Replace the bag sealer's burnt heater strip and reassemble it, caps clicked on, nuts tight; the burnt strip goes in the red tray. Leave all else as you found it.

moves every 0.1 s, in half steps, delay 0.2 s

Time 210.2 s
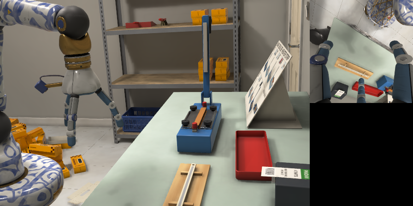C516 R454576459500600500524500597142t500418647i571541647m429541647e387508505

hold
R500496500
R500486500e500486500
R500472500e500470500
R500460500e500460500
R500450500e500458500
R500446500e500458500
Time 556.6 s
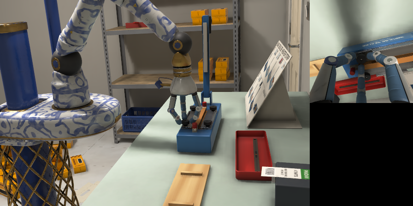C516 R519603541500600500572499570031t500476647i521512646m479512646e458490561

R500500500499382498500
R500502500499382498500
R497504499500382500500t500503500i498499500m502499500
R500506500500382500500t500506500i496498500m504498500
R500506500499390498500m504498500
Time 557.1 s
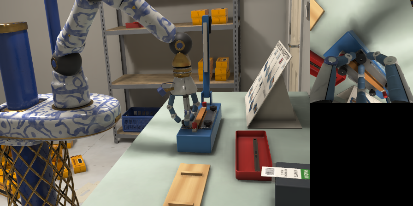C516 R519604541500600500468500595031t500477647i520512646m480511646e454493552

R500504500499432498500t500506500i496498500m504498500e491512475
Rt500500499i496497500m501500500
R500500500500498500500t500504498i497498498m504498498
Rt500509496i492494495m510494495
R500500500500508500500t500511496i490493494m512493494
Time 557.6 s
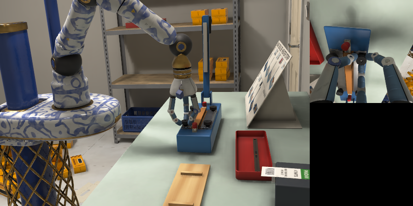C516 R519605541500600500425500566023t500481647i516510647m482510647e452495547

R500500500500550500500
R498500501500594500500t500510496
R498500501501614502500t500510495i489493494m511492494
R500500500501618502500t500512494i487493493m512491493
R500500500500618500500t500513494i486492493m514489492
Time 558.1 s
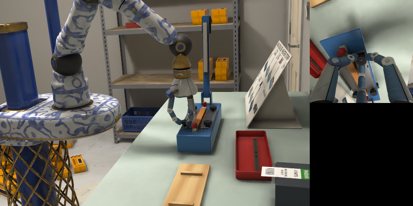C516 R519605541500600500473500596021t500482647i516509646m484510646e455493552

R500498500500618500500t500513494i485491492
R500498500501620502500
R500498500501618502500
R500498500500618500500
R500498500500618500500
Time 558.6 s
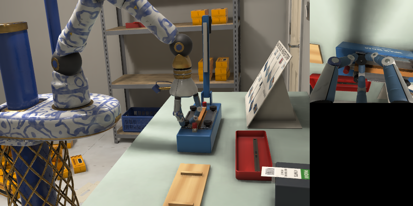C516 R519605541500600500575500566020t500483646i516510646m485510646e459491561

R500498500500618500500
R500498500500618500500
R500498500500618500500m513488492
R500498500500616500500
R500498500500618500500
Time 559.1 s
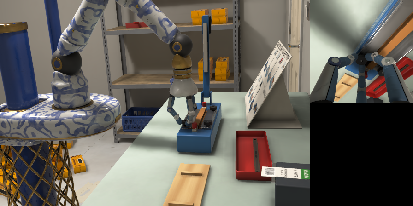C516 R519605541500600500592500461020t500483646i516509646m485510646e462490569

R499498498500618500500
R497498499500618500500
R498498501500612500500
R498498501500590500500
R500498500500566500500
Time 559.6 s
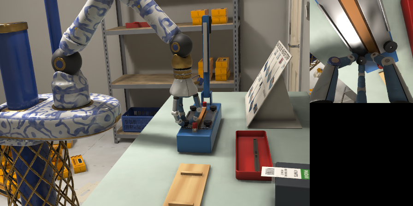C516 R519605541500600500507500400020t500482647i516509646m485510646e466491577

R499498498500554500500
R497498499500552500500
R498498501500554500500
R498498501500552500500i485492492m512487492
R500498500500552500500
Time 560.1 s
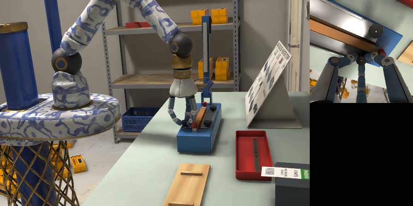C516 R519605541501600500452501412020t500482647i516509646m485510646e468492580

R500498500500552500500
R498498501500552500500
R498498501500554500500
R500498500500552500500
R500498500500552500500
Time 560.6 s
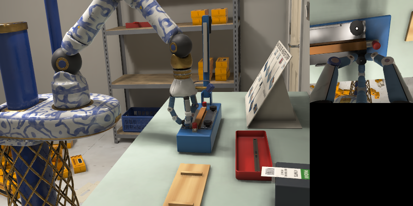C516 R519605541501600500416501446020t500482647i516508646m485510646e470493584

R500498500500554500500i484494492m511485492
R499498498500550500500
R499498498500538500500
R499498498500526500500i482496492m509484492
R500500500500498500500
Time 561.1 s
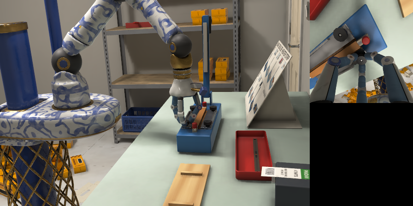C516 R519605541501600500401501488020t500482647i517507646m486511646e472494588

hold
Ri481497492m511492494
hold
hold
R497498499500496500500t500511495i485495493m510494495
R497498499500494500500t500505498i493498497m504497498
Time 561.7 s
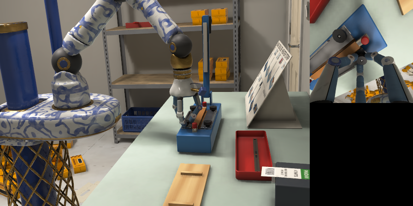C516 R519605541501600500401501487020t500483646i517508646m484505645e472494588

Rt500499500i501500500m499500500
R499496498t500499500i501501500
R499496498t500499500i501501500m498501500
Rt500499500i501502500
Rt500496500i503502500m497503500
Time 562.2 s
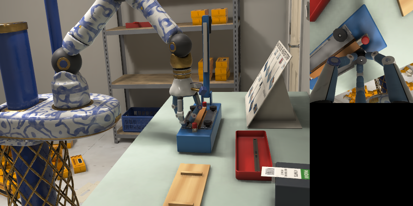C516 R519604541501600500401501484024t500480647i519509646m482506646e471494587

Rt500494499i502503500m497505500
Rt500496499m498505501
R500496500
R500474500500498500500t500499500i501501500m499503501
R498450501500490500500t500497500i503502500m497503500
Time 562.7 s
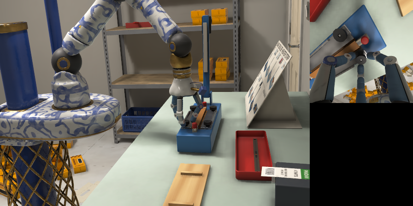C516 R519604541501600500401501484033t500475646i521512647m479511646e471493587

R488442508500456500500t500492500i508505500m492505500
R480444513501420502500t500488500i511507500m489507500
R477458515501400502500
R476470518500394500500
R476478518500392500500i502501500m498501500
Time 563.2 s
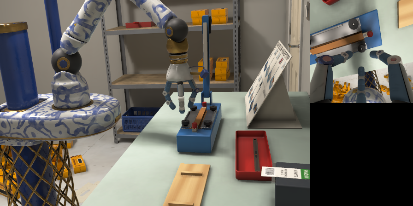C516 R515591544501600501422501437056t500464646i531518647m469518647e461485587

R476480518500392500500
R476480518501392502500
R475478516499392503500
R475478516500392500500
R476480518500392500500
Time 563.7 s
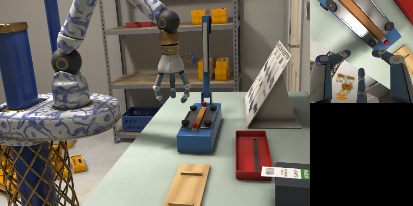C516 R508585549500600500514501401060t500462646i533519647m467519647e450479584

R478480517500392500500
R478480517501392502500
R475480516501392502500
R475480516500394500500
R475480516500396500500
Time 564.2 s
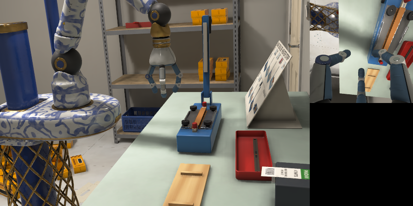C516 R502579553500600500592500461060t500462646i533519647m467519647e439475584

R479482516501404502500
R488488510501440502500
hold
hold
hold
